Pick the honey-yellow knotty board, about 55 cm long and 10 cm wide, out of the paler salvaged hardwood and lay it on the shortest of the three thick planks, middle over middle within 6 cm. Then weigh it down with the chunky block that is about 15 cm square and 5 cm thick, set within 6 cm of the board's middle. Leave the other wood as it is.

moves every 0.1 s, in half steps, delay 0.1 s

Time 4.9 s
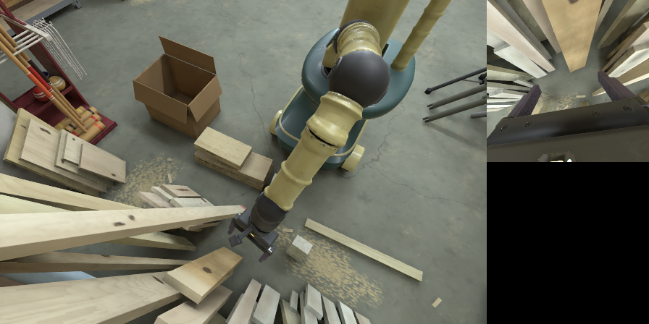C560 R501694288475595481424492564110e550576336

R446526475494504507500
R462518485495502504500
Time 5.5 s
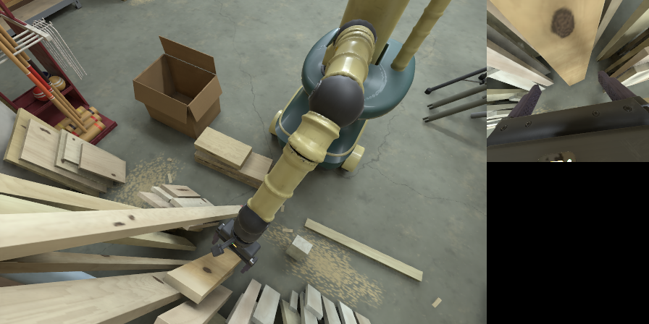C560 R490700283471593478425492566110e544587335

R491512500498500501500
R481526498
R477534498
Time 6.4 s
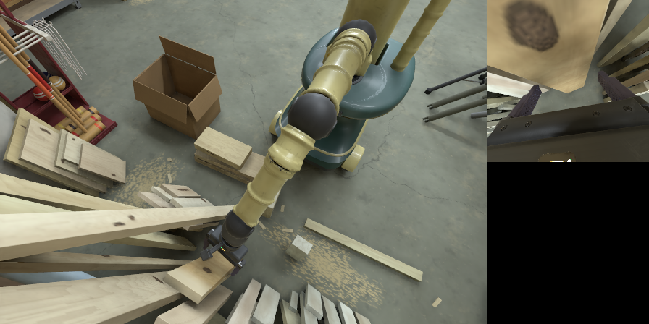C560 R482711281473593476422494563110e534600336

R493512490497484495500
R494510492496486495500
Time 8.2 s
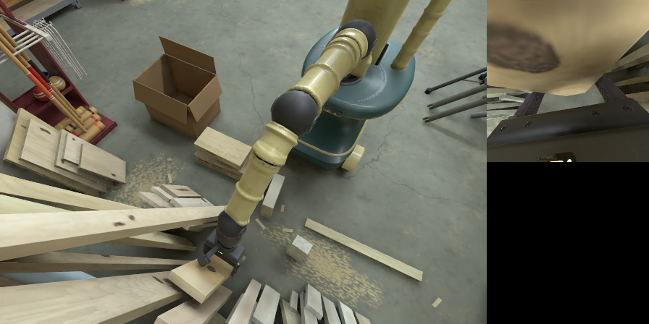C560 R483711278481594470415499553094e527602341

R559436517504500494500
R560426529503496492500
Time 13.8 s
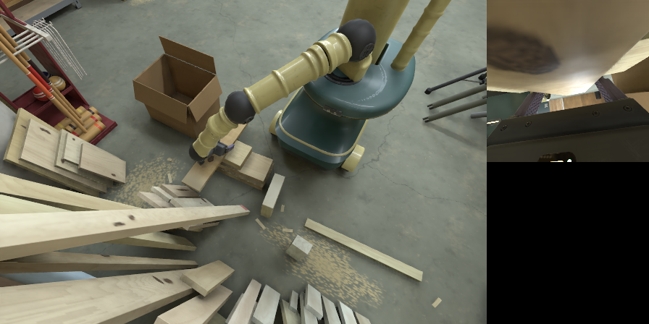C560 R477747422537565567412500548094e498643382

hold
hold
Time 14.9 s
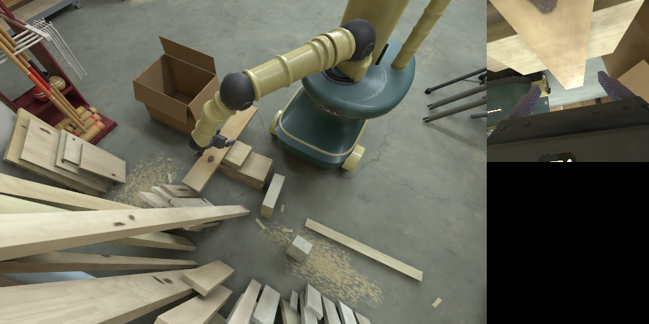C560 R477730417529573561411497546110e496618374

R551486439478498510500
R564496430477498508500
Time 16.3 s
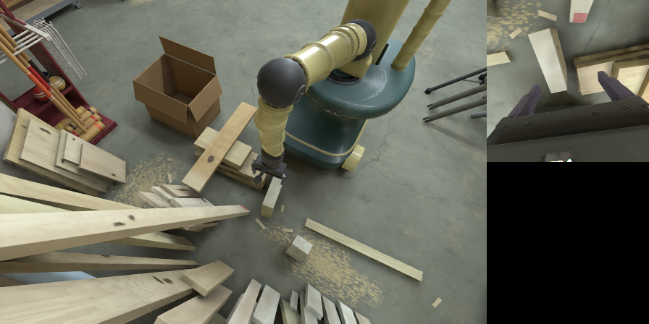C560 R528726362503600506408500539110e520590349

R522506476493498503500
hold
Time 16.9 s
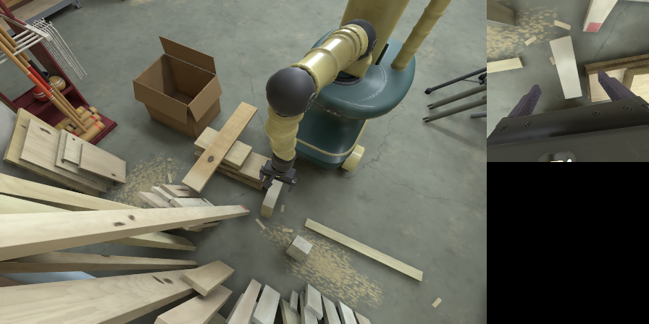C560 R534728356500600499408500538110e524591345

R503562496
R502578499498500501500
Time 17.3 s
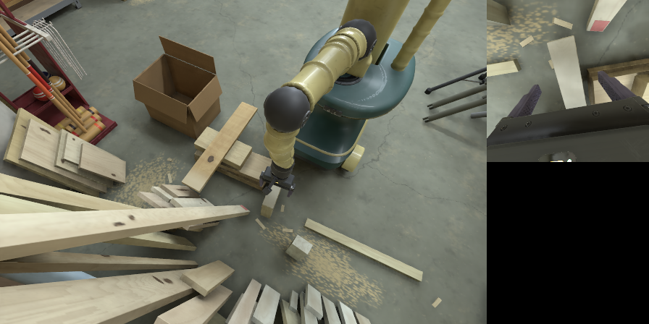C560 R534740355500600499408500538110e523605343

R500562500
R500544500
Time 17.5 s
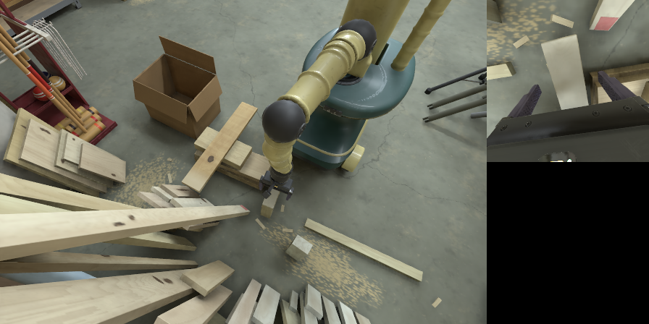C560 R534749355500600499408500538110e523614343

R500524500
hold
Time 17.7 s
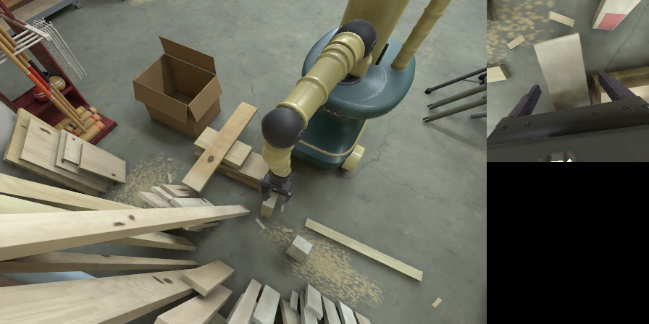C560 R534755355500600499408500539110e523619343

hold
hold
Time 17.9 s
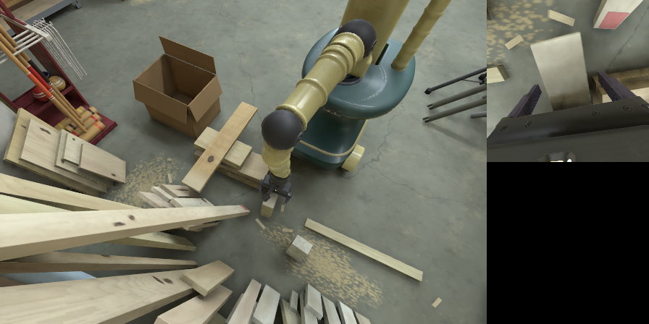C560 R534756355500600499408500539110e523620343

hold
R500500500500500500460
R500500500500500500460
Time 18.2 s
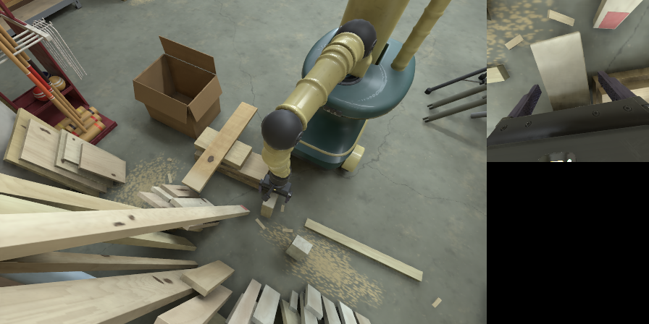C560 R534756355500600499408500539110e523620343

R500498500500500500460
R500498500500500500460
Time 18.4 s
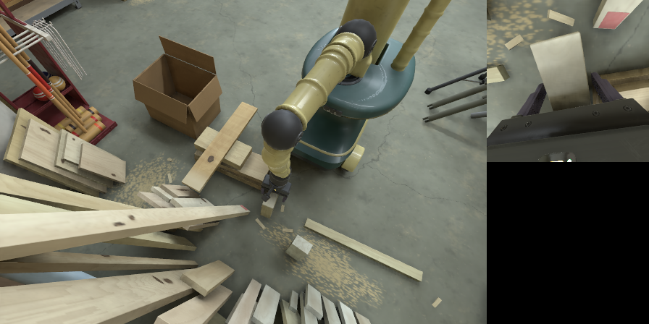C560 R534756355500600499408500539075e523620343

R500500500500500500460
R502500499500500500460
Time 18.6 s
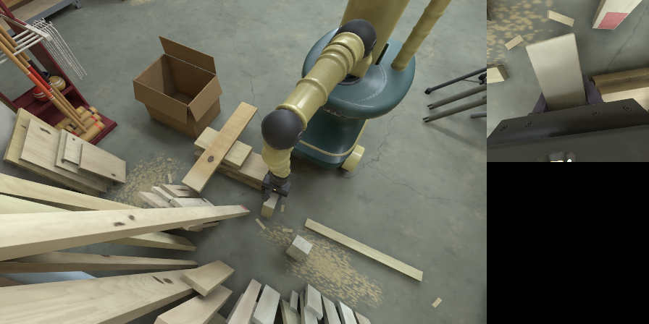C560 R534755355500600499408500539048e523620343

R500500500500500500490
R500500500500500500490
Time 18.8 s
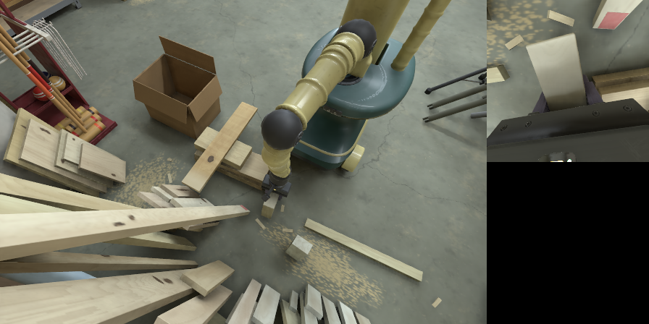C560 R534755355500600499408500539048e523620343

R500490500500500500490
R500472500
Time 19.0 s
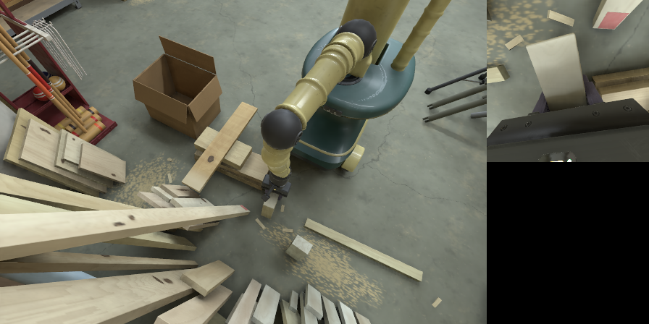C560 R534755355500600499408500539048e523620343

R500446500
R499424503500502500500
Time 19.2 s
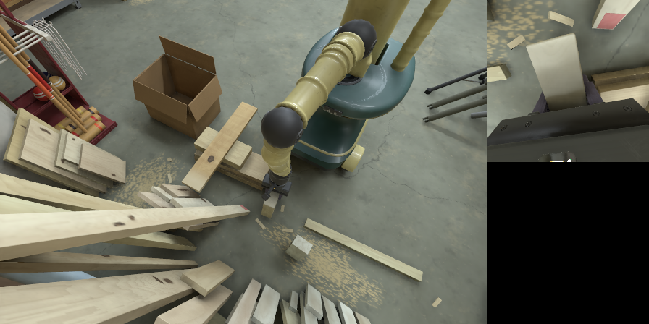C560 R534753355500600499408500539048e523618343

R498408510501502497500
R496402520500504496500
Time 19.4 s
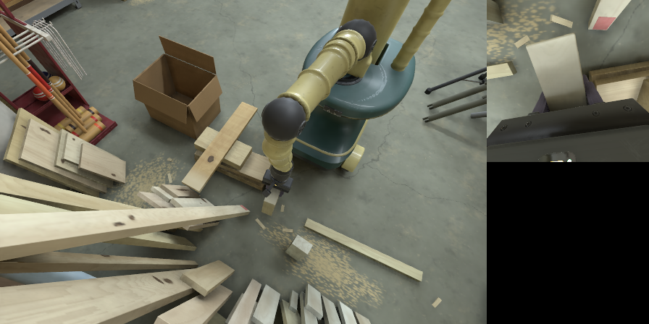C560 R534743356500600499408501539048e523610343

R489410534497506495500
R479424550498506492500
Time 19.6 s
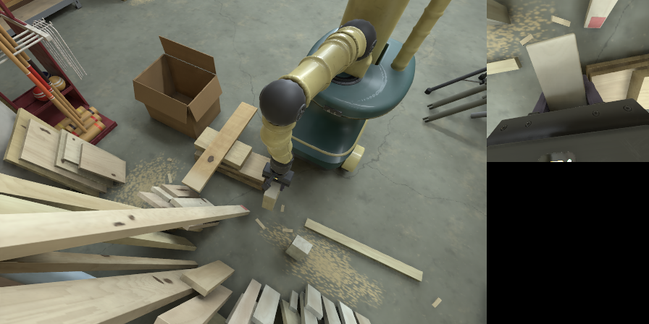C560 R534732358502600498409502541048e521599346

R463438562499506494500
R444450568
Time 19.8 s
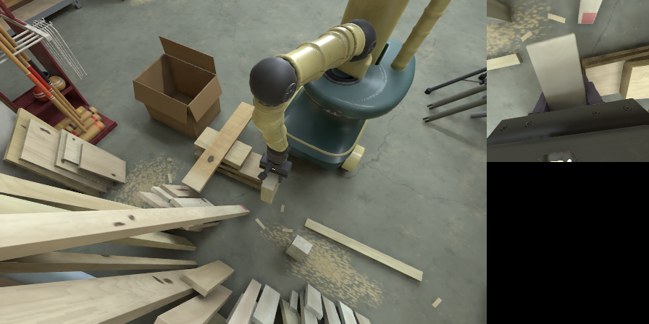C560 R531725364505600498410506543048e515591353

R431462574501504502500
R425468575502502504500
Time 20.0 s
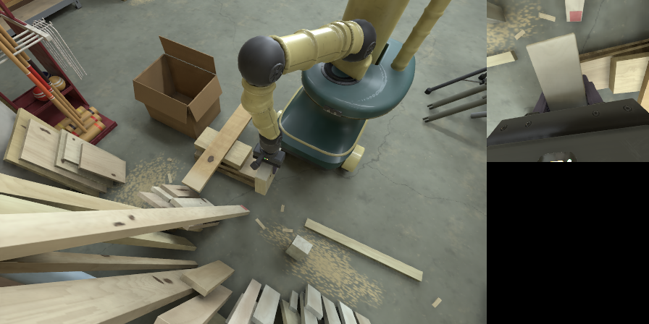C560 R524720372505600497410506544048e509586362

R421472577502502504500
R421474577502502504500
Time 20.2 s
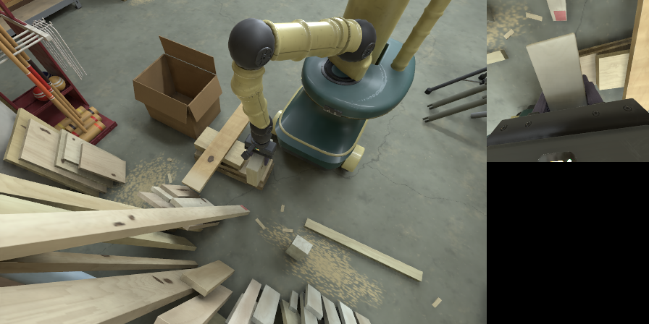C560 R515718380504600498410504544048e504582371

R424476578502502504500
R427476579
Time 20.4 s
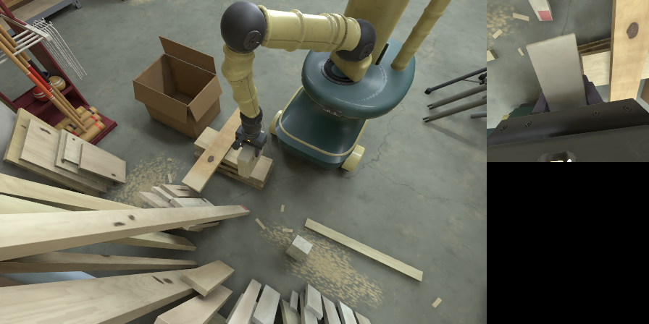C560 R506715388503600498411503545048e499579381

R427480581501504502500
R427484581
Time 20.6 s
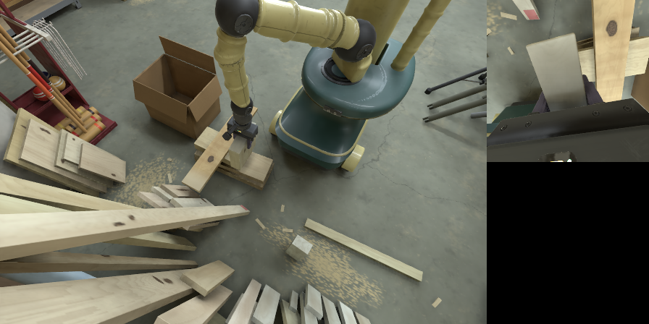C560 R498713397502600499411503546048e496576392

R429490580502502504500
R434494575500502504500
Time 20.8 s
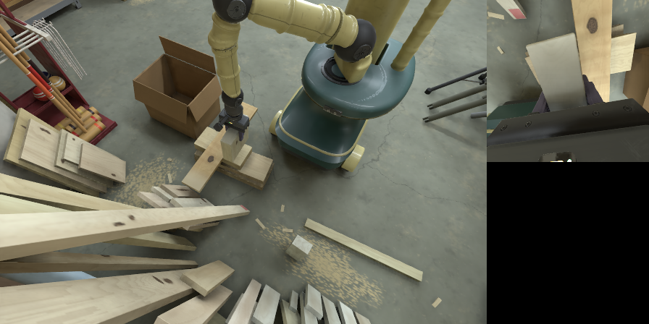C560 R492713404502600499412502547048e494575404

R443502567501502502500
R458512551501502502500
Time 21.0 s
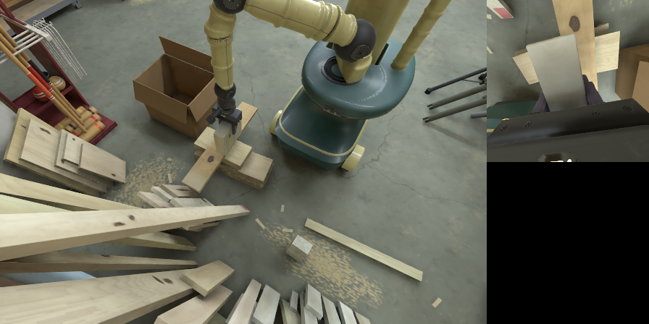C560 R483713414500600499412501547048e492575414

R472522531
R486528518
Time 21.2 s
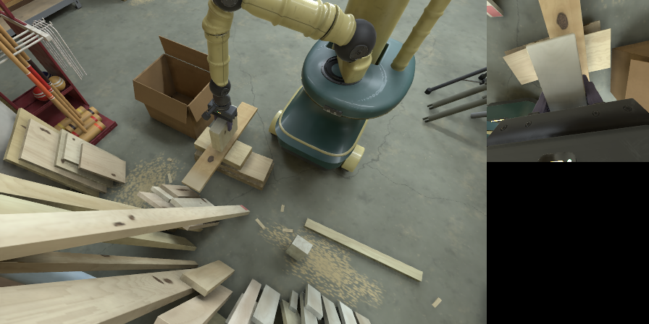C560 R479714418500600499412500548048e491578420

R494524507500502500500
hold
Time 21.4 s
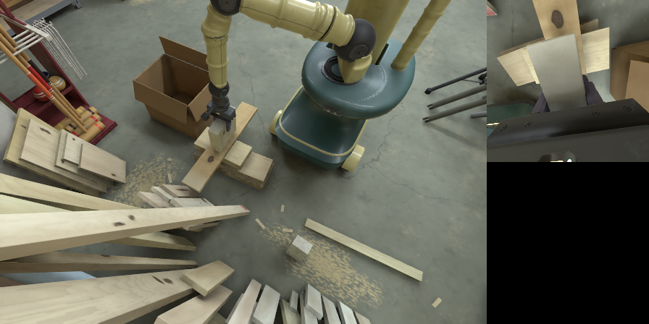C560 R477718420500600499412500548048e490581422

R500496500
hold
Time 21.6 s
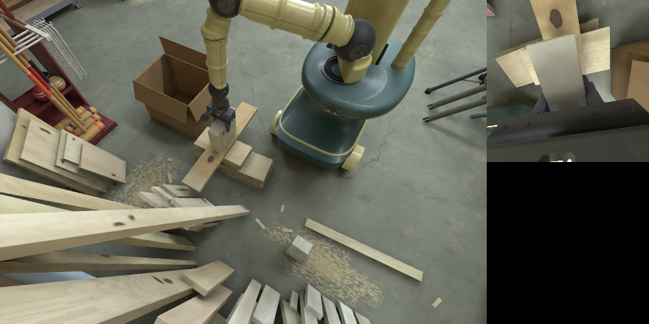C560 R477720420500600499413500549048e489583422

hold
R500498500
R500502500
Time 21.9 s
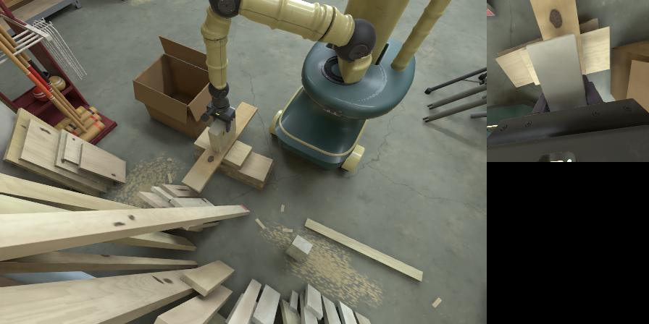C560 R477720420500600499413500549048e489583422

R500506500
R500506500
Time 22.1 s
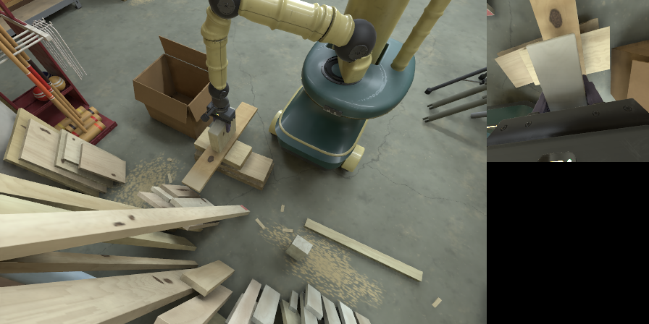C560 R477720420500600499413500549048e489584422

R500504500
R500504500
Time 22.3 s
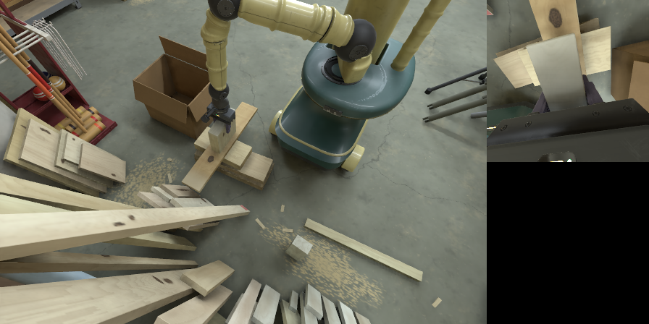C560 R477721420500600499413500549048e488585422

R500494500
hold
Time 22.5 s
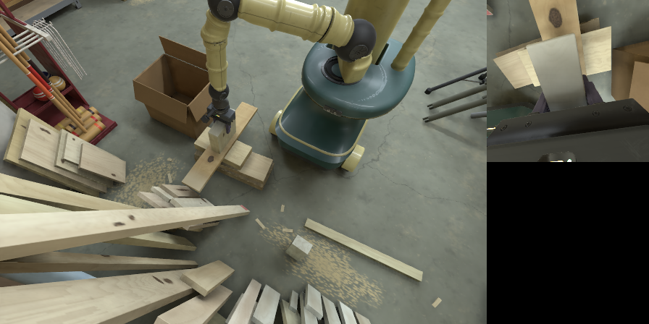C560 R477722420500600498413500548048e488585423

hold
R500496500
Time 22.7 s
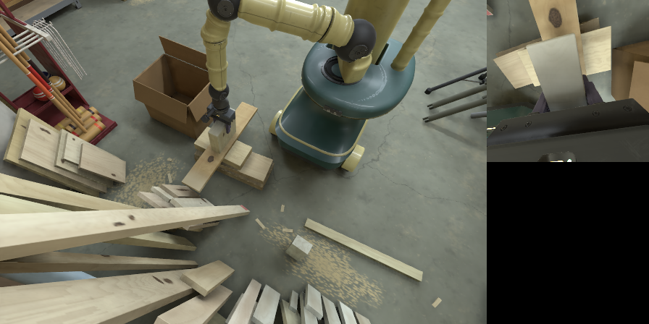C560 R477722420500600499413500549048e488585422

hold
hold
R500500500500500500540
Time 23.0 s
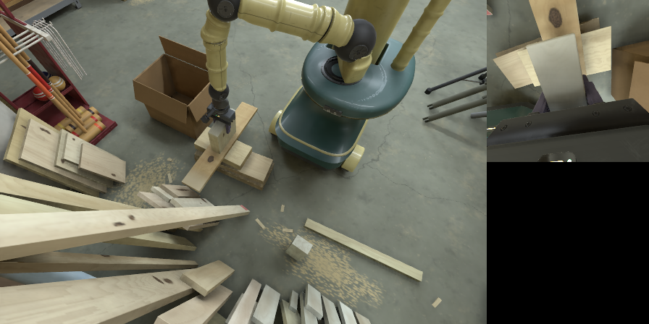C560 R477722420500600499413500549048e488585422

R500500500500500500540
R500500500500500500540
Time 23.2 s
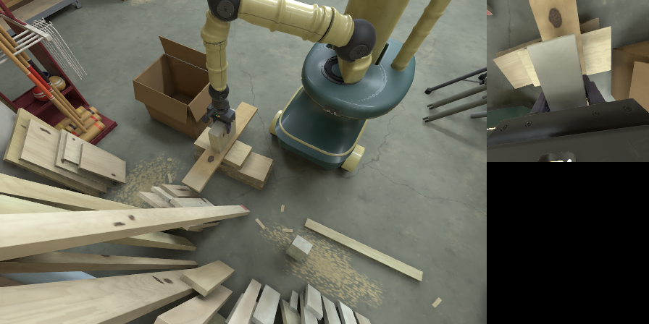C560 R477722420499600499413500549062e488585422

R500498500500500500526
hold
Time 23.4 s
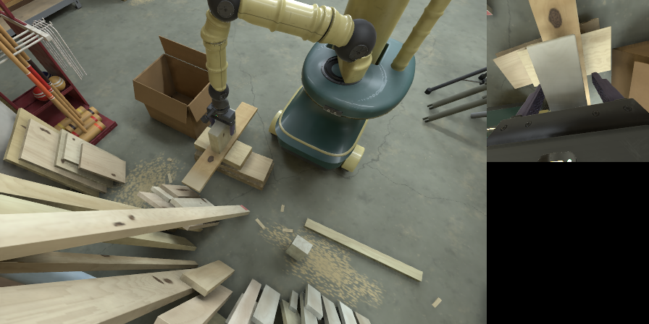C560 R477722420499600499413500549091e488585422

hold
hold
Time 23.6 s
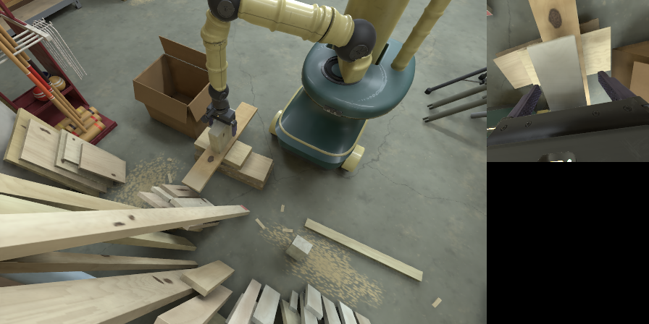C560 R477722420500600499413500549110e488585422

R502482499
R502458499
R500430500
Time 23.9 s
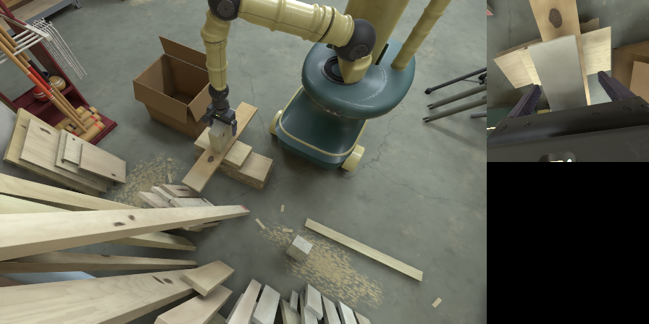C560 R477720420500600499413500549110e489584422

R501410502
R501400502
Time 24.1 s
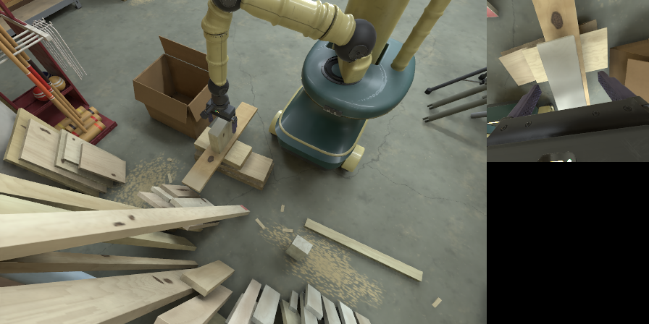C560 R477713420499600499413500549110e491577423

R500400500
R500414500
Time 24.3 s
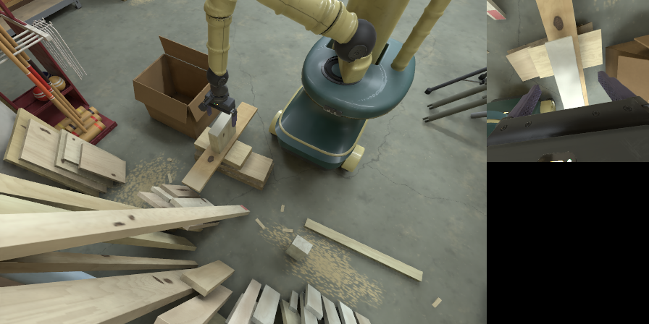C560 R477702420499600499412500548110e496567425

R500432500
R500458500
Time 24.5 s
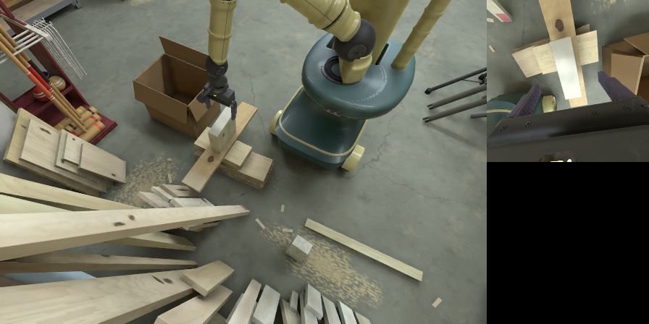C560 R477692420499600499412500548110e501559428

R500484500
hold
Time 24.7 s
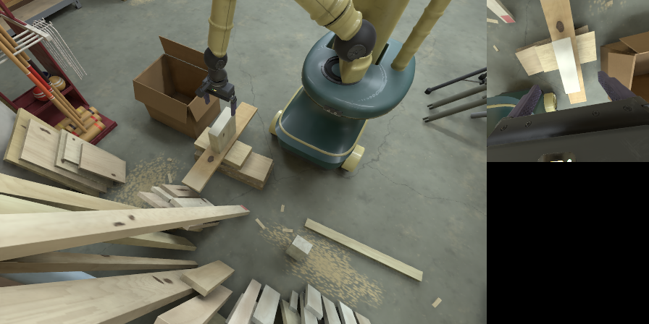C560 R477687420499600499412500548110e504555429

hold
hold
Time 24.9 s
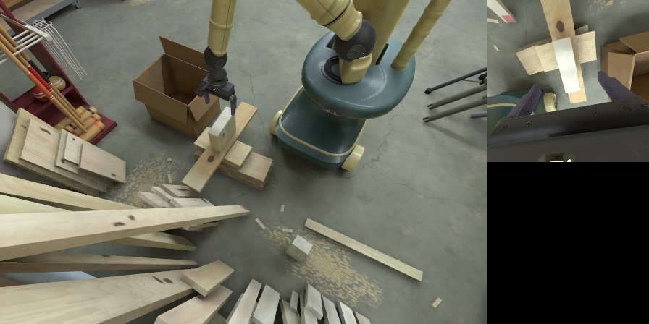C560 R477687420499600499412500548110e504555429

hold
hold
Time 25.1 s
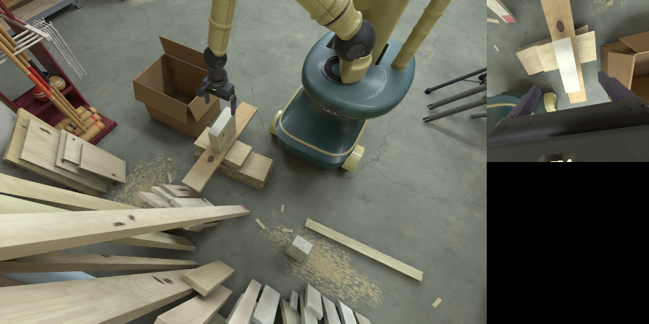C560 R477687420499600499412500548110e504555429

hold
hold
